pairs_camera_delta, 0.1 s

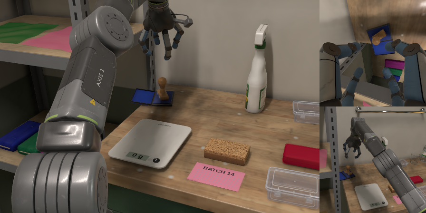R 7 -188 1186, 7 70 71, -94 29 -19, 71, tips 0 -44 147, 44 0 147, 0 44 147, -44 0 147. Camera 566, -4 -89 -45

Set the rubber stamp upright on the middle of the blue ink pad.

done
